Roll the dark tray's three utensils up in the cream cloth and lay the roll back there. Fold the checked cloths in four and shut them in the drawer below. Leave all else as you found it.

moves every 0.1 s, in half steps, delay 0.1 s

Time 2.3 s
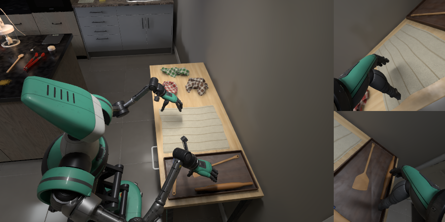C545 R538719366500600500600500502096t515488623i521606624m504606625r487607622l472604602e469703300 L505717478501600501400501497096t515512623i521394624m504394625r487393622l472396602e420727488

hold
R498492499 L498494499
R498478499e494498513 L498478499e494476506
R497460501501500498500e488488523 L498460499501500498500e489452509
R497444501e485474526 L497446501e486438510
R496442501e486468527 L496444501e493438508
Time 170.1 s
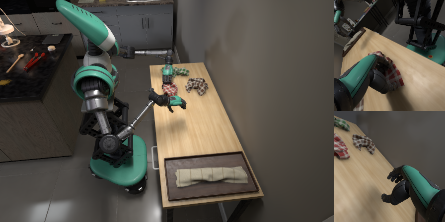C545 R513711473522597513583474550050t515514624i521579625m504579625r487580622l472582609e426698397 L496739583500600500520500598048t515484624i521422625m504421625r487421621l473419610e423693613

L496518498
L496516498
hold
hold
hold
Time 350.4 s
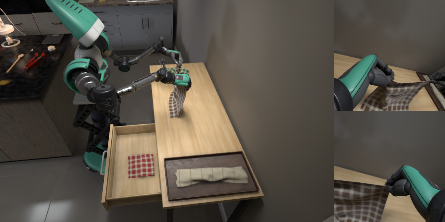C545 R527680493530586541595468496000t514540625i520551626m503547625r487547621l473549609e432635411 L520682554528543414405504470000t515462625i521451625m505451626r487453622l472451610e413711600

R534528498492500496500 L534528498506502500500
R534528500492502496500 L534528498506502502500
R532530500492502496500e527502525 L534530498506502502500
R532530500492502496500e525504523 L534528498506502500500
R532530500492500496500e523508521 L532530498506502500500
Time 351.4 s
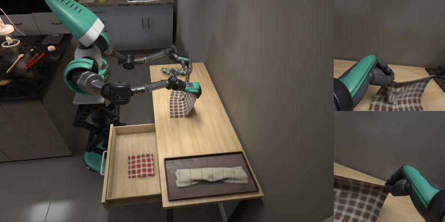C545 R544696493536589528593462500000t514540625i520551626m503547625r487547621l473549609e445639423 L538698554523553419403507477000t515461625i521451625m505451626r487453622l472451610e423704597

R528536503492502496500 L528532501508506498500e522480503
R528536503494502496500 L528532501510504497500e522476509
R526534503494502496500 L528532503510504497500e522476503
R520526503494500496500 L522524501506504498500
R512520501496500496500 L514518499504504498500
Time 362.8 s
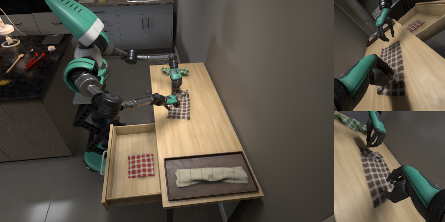C545 R506727495519597515572475565030t515524624i521569625m504569625r487570622l473572609e434647411 L512730551503599486481514597000t514457624i521449626m504451625r487449622l472447609e429695601

R509496510496484504500e530444541 L503498488
R504502508496488506500e524458535 L501498490502500500500t501497499m500500499
R504502506496488506500e520474529 L499498490t500497499i500503499
R508502508494488502500e515492521 L501498488
R511502513494486500500e508524502 L501500488502500500500m500501500
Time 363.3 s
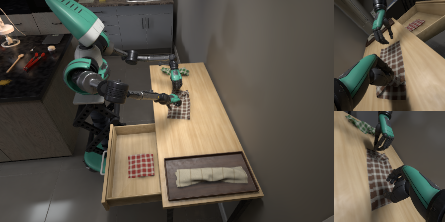C545 R508728497513598514564481574030t515524624i521569625m504569625r487570622l473572609e442636421 L512730548503599487481513597000t515458624i521449626m504450625r487449622l472447609e430695599

R509502518496484502500e506534496 L501500486e504496496
R505504516496482504500 L501504484e506500492
R509506522494478502500 L503504482502500502500
R513508525492472502500 L503504478
R514512529492470504500 L503508476504500500500
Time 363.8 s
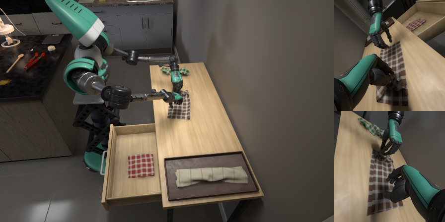C545 R510729502508599510551487585030t515524624i521569625m504569625r487570622l473572609e444644421 L513731544502599489480511597000t514458624i521449626m504450625r487449622l472447609e431695597

R514514529492470504500 L503510476504500500500
R511516527492470504500 L505512478
R511516525492470504500 L503514482502500500500
R509518520492470504500 L501514484504500500500
R507520516492472502500 L501516490t501498499
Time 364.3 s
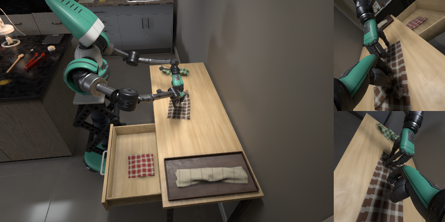C545 R513733508502600505529494596030t515524624i521569625m504569625r487570622l473572609e450654429 L514733538502600491481509598000t514458624i521449626m504450625r487449622l472447609e433694593

R505528510492478502500 L502522494
R502532506494484502500 L500530496502500500500
R500532502e507514518 L500532498
R500526500e503508510 L500526500
R500516498 L498516500
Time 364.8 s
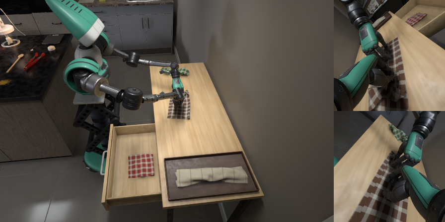C545 R514741510500600500512500599030t515524624i521569625m504569625r487570622l473572609e454660438 L514741537501600494480506598000t515459624i521449626m504450625r487449622l472447609e433694590

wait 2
Lt501497499
hold
R500502500
R498504500
R498504500 Lt501496500i500503499
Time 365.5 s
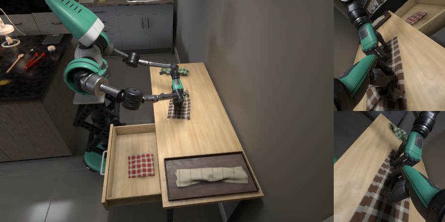C545 R514742510500600500512500599030t515524624i521569625m504569625r487570622l473572609e454661438 L514742537502600494480507598000t515459624i521449626m504450625r487449622l472447609e433695590

R500506500
R500506500 Lt501496499
Lt501497499
Rm499501501 Lt500498499
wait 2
Ri500501501 Lt501497499
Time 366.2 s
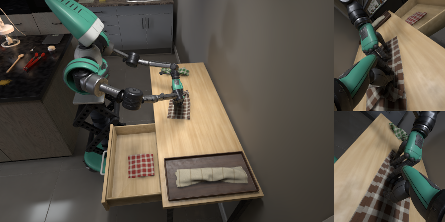C545 R514742510500600500512500599030t515524624i521569625m504569625r487570622l473572609e454661438 L514742537502600494480507598000t515458624i522449626m504450625r487449622l472447609e433695590

Rm500501501
L502502500
hold
L502502500
L500502500
Ri500502500m500502500 L500502500
Lt501494498i499508497r500504500l500504500
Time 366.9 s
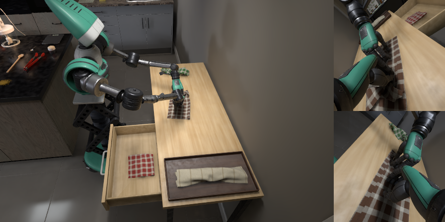C545 R514742510500600500512500599030t515524624i521568626m504569625r487570622l473572609e454661438 L514743537502600494480507598000t515458624i522449626m504450625r487449622l472447609e433695589

Rt501501500 Lt502484494i498513495m500504498
Lt503476489i498517492m500506497
Ri500502500
L500500504i499517492m501505497
L503502512i499517493
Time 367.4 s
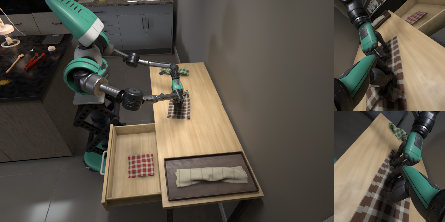C545 R514742510500600500512500599030t515524624i521569625m504569625r487570622l473572609e454661438 L514743537502600494480507598000t513456623i520450625m503451625r487453622l472451609e433695589

L503502522
Rm501501501 L505502526
L505504526
L505504524
L503504526
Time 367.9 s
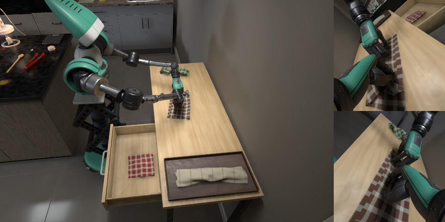C545 R514742510500600500512500599030t515525624i521571625m505569625r487570622l473572609e454661438 L515743542502600493480507598000t513455623i523452625m504450625r487453622l472451609e433695591

Ri500499500 L503504528
Rm499501501 L503504528
Rt500499501 L506504530
Ri500498500 L506504530
L503506528i497513494
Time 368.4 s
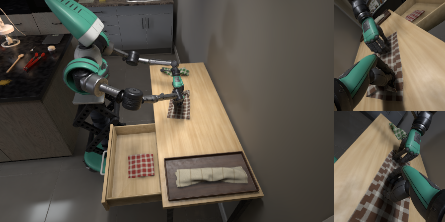C545 R514742510500600500512500599030t515525625i521571625m504569625r487570622l473572609e454661438 L515743548502600493481507598000t513454623i523453625m504449625r487453622l472451609e433694593

Rt500498500i500498500m500502500 L503504528
L503506528
L506506530i499514493
Rt500497500 L506506530
L504506530
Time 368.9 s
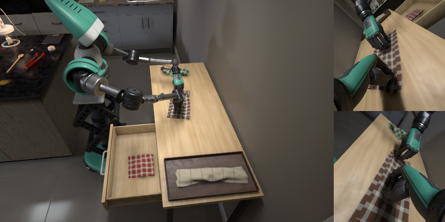C545 R514742510500600500512500599029t515526624i521570626m504570625r487570622l473572609e454661438 L516743555502600493481507598000t511454622i520453624m504448625r487453622l472451609e433693596

L504506530
Ri500498500 L504506530
Rm500501501 L504506530
Rt500497501 L504506530
R500508498 L506506530
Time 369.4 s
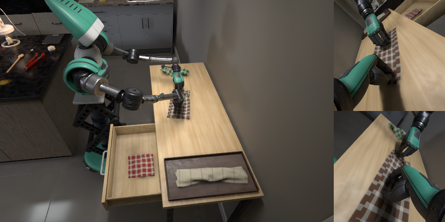C545 R514742510500600500512500599030t515524624i521569626m504570625r487570622l473572609e454661438 L517743561502600493481507598000t512453622i521452625m504448625r487453622l472451609e433692597

L503506528
L503506518
Rt499498500
Ri500499499m500501500
hold
L502498502500500500500
R500506498 L500492506
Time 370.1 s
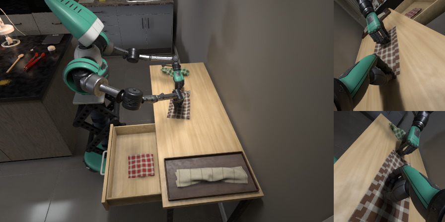C545 R514742510500600500512500599030t515524624i521569625m504570625r487570622l473572609e454661438 L517743565502600493481507598000t512453622i521453625m504448625r487453622l472451609e433691598

L501482510500500502500
Ri500501501 L501466512
L501454514
L501452516
Rt500498500 L501456516
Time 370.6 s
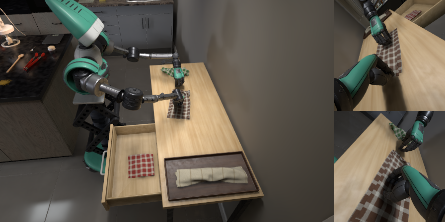C545 R514742510500600500512500599030t515524624i521568625m504570625r487570622l473572609e454661438 L517736568501600493481507598000t512453622i521453625m504448625r487453622l472451609e433689601

Ri500502500m500500501 L503464512t505486494i499508496m500507497r500496500l500496500
L500476508t503495498i500503499m500504499
L500488502t502503501i500499501m500501500
Ri500502500 Lt502503500
Lt501503500i500499500
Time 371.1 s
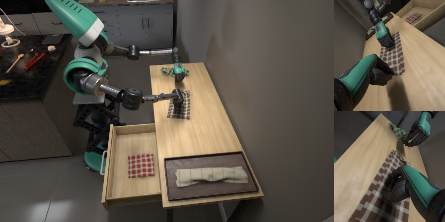C545 R514742510500600500512500599030t515524624i521569625m504569625r487570622l473572609e454661438 L517728570501600493480507598000t513454622i522450626m503448626r487450622l472447609e433687603

Li501500500
R500498500500500500500t500494500i500506500m500506500r500505500l500505500
R500490498t500487500i500513500m500513500r500510500l500510500
R502484500t500485500i500513500m500517500r500511500
R504478504t500492500i500507500m500509500r500508499
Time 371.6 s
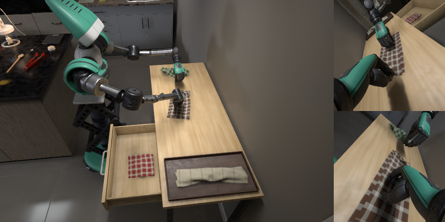C545 R514742510500600500512500599041t515519624i521575625m504574626r487574622l473576609e454661438 L517729570501600493481507598000t513457622i523452625m504449626r487449622l472447609e433687603

R507476510t500498500m500502500l500504500
R513484519 Lm500501500
R519496525m500498500
R526502533t500501500 Li500498500m500501499
R528500535 Lm500501499
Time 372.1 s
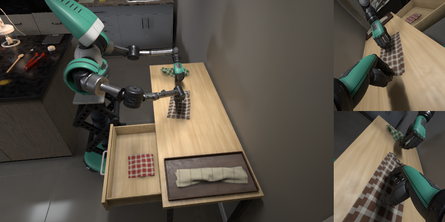C545 R517738514500600500512500599056t515511624i521582625m504583626r487582621l473584609e456660441 L517728570501600493481507598000t513457622i523452625m504449626r487449622l472447609e433687603

R528498535
R524502529
R517512521
R511516513 Lm501501500
R506520508
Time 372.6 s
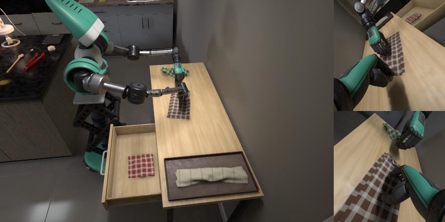C545 R523739521500600500512500599055t515512624i521582625m504582626r487582621l473584609e458664452 L517728570501600493481507598000t512458623i522452625m503449625r487449622l472447609e433687603

R504518504 Lt501500499i501497501
hold
R500502500
Lm500501499
hold
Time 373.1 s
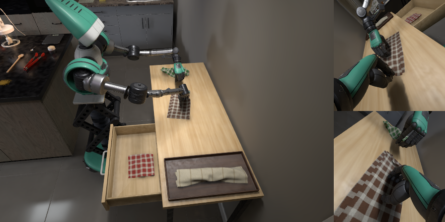C545 R524742523500600500512500599055t515512624i521582625m504582626r487582621l473584609e459666455 L517729570501600493481507598000t513458622i523452625m504450626r487449622l472447609e433687603

hold
R500502500
R500506500
R498506500 Lt500499500
R498506500
Rm500501500
hold
Li500499500
Lt500499500
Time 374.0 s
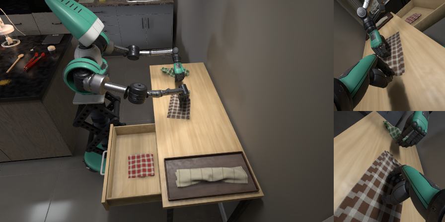C545 R524742523500600500512500599055t515511624i521582625m504582625r487582621l473584609e458666455 L517728570501600493481507598000t513458622i523451625m504450625r487449622l472447609e433687603

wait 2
Rt500504500i500496500m500497500r500496500l500495500
Rt500505500i500495500m500496500r500495500l500494500
Rm500495500l500494500
Rt500505500i500495500m500496500r500495500l500494500
R500506498i500495500m500496500r500495500l500494500
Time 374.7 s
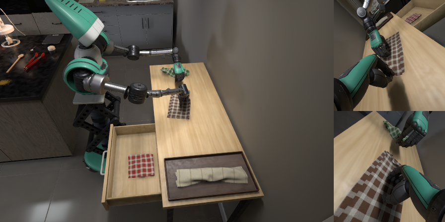C545 R524742523500600500512500599050t515513624i521579625m504578625r487578621l473579609e459666455 L517728570501600493481507598000t512458622i522453625m504450625r487449622l472447609e433687603

Rt501505500i500495500m500496500l500494500
Ri500495500m500496500r500495500l500495500
Rt500505500i500495500m500496500r500496500l500495500
Rt500505500i500495500m500496500r500496500l500495500
Rt500506500i500495500m500496500r500496500l500495500
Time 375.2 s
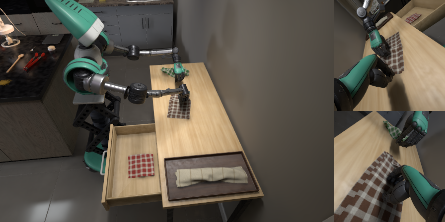C545 R524742523500600500512500599042t515516624i521573625m504573625r487571621l472570609e459666455 L517728570501600493481507598000t512458622i522453625m504450625r487449622l472447609e433687603

Rt500506500i500495500m500496501r500496500l500495500
Rt500506500i500495500m500496501r500496500l500495500 Li501497501
R498506500t500506500i500495500m500495500r500496500l500495500
Rt500507500i500494500m500495500r500496500l500495500
Rt501507500i500494500m500495500r500496500l500495500
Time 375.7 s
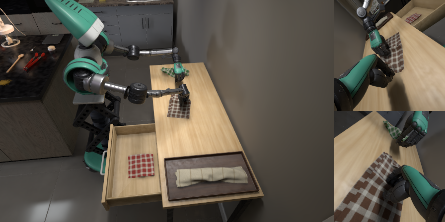C545 R524742523500600500512500599032t515521625i521567626m504567626r487566621l472563609e459666455 L517728570501600493481507598000t512458622i523452625m504450625r487449622l472447609e433687603

Rt501508500i500494500m500495500r500496500l500495500
Rt501508500i500494500m500495500r500496500l500495500
R500506500t500508500i500493500m500495500r500495500l500495500
Rt500509499i500493499m500495500r500495500l500495500
R498506500t500510499i500492499m500494500r500495500l501495500 Li500499500
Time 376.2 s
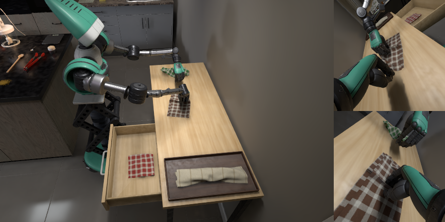C545 R524742523500600500512500599016t515528625i521559626m504559626r487559621l472555609e459666455 L517728570501600493481507598000t513458622i523451625m504449625r487449622l472447609e433687603

Rt500505499i500493499m500494500r500495500l501496500
Ri500494499m500494499r500495500
Ri500494499m500494500r500495500 Lt500499500
Ri500495499m500494500r500495500
Rt500507498i500498499m500499499r501496500
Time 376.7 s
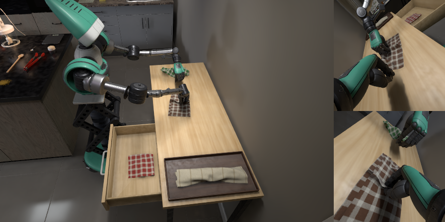C545 R524742523500600500512500599004t515532625i521551626m504551626r487551622l473549609e459666455 L517728570501600493481507598000t512458622i522452625m504449625r487449622l472447609e433687603

R500506498t501518495i499494497m500497497
Rt503528490i498489495m501495496
Rt503531488i498488494m501492496r500499500
hold
hold
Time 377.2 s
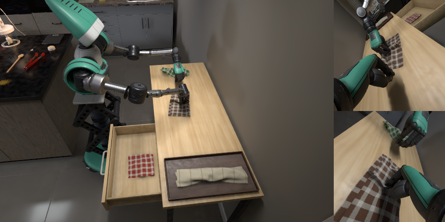C545 R524742523500600500512500599000t515534625i521548625m504551625r488548622l473549609e459666455 L517728570501600493481507598000t512458623i522452625m504449625r487449622l472447609e433687603

Ri494491496
hold
Rt504530488i496490495
R500506498i500487494
hold
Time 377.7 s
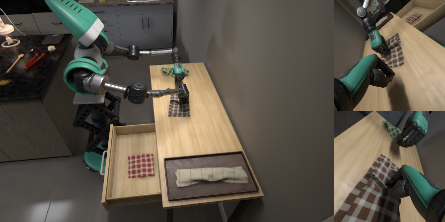C545 R524742523500600500512500599000t512536625i519548625m504550625r488547622l473549609e459666455 L517728570501600493481507598000t512458623i522452625m504449625r487449622l472447609e433687603

hold
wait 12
R500498500 Li501497501
R500492498
R500484498
R500476500
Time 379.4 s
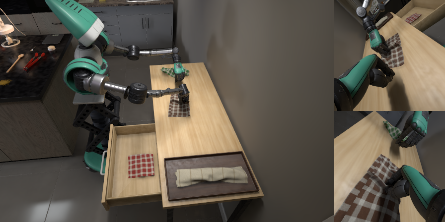C545 R524742523500600500512500599000t513537625i520549625m504551625r488547622l473549609e459666455 L517729570501600493481507598000t513458622i523452625m504449625r487449622l472447609e433687603

R500472500 Lt499500499i500499500
R500470500
R498472500
R500474500 Lt500499500
R500478500 Li500497501
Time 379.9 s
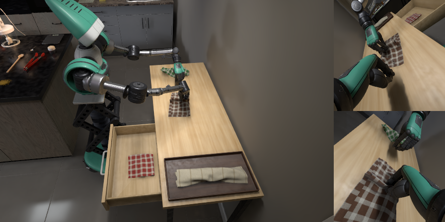C545 R524735523500600500512500599000t513537624i520549625m504551625r488547622l473549609e459663453 L517728570501600493481507598000t512459622i522453625m504450625r487449622l472447609e433687603

R500484500
hold
R500496500
Li500499500
hold
hold
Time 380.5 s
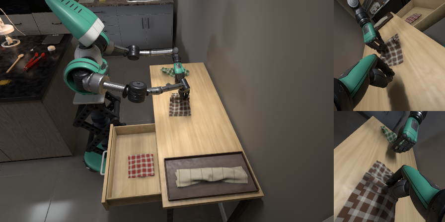C545 R524732523500600500512500599000t513537624i520549625m504551625r488547622l473549609e459661452 L517729570501600493481507598000t512459622i522452625m504449625r487449622l472447609e433687603

R498494500
R498486500
R500476500
R500472500
R500470500e502474498
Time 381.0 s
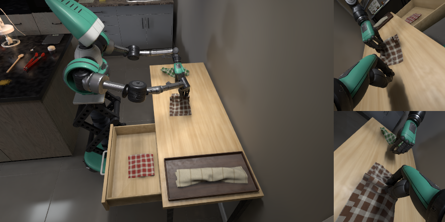C545 R524729523500600500512500599000t513537624i520549625m504551625r488547622l473549609e459660451 L517729570501600493481507598000t512459622i522452625m504450625r487449622l472447609e433687603

R500470500e500476496
R500466500
R500470500
R500476500
R498484500
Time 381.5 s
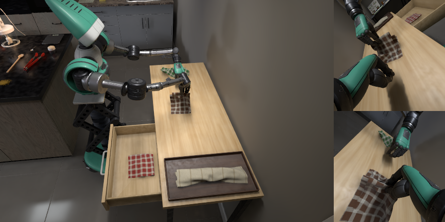C545 R524721523500600500512500599000t513537624i520549625m504551625r488547622l473549609e459655450 L517729570501600493481507598000t512459622i522452625m504450625r487449622l472447609e433687603

R500490500
hold
hold
hold
Lt499499500
